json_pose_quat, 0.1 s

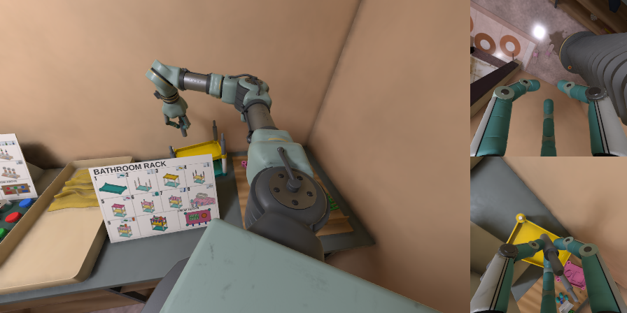R 518 -559 290, 17 -30 -94, -68 -73 11, 17, tips 0 -16 146, 15 9 145, -14 8 146. L 300 324 361, 0 0 -100, 0 -100 0, 34, tips 0 25 146, 21 -12 147, -21 -13 147. Base. Head -67 43. Camera 58 -77 679, 29 -68 -68, -92 -39 0
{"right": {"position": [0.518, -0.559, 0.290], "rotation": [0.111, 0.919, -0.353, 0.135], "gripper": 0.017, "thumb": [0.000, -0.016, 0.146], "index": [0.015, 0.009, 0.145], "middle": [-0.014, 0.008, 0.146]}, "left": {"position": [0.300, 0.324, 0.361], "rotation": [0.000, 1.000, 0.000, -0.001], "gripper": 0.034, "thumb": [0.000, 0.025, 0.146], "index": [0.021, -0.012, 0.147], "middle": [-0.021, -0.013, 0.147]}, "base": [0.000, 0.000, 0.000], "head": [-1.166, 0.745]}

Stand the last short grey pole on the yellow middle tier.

{"right": {"position": [0.564, -0.530, 0.275], "rotation": [0.110, 0.926, -0.331, 0.142], "gripper": 0.002, "thumb": [0.000, -0.005, 0.141], "index": [0.002, 0.001, 0.139], "middle": [0.001, -0.001, 0.137]}, "left": {"position": [0.299, 0.324, 0.361], "rotation": [0.001, 1.000, 0.001, -0.001], "thumb": [0.000, 0.025, 0.147], "index": [0.022, -0.012, 0.147], "middle": [-0.022, -0.012, 0.147]}}
